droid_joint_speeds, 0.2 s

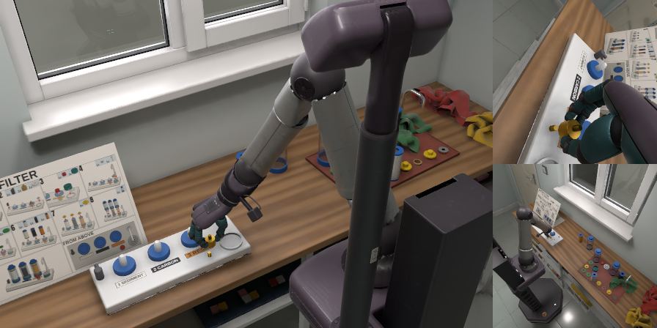R joints -30 26 -7 124 89 28 -141, 395 243 893, 17 -3 -99, 15 99 0, 19, tips 15 28 124, 24 62 125, 6 62 125, -10 43 56, -22 42 51. Torso joints 672. Base. Camera -507 595 1868, 70 -37 -61, -49 -87 -4

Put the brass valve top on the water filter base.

[-0.01, 0.03, 0.03, 0.00, 0.10, -0.03, -0.08, 0.96, 0.000, 0.000, 0.000, 0.000, 0.000, 0.000, 0.000, 0.000, 0.000, 0.000, 0.000, 0.000, 0.000, 0.000, 0.000, 0.000, 0.000, 0.000, 0.00]
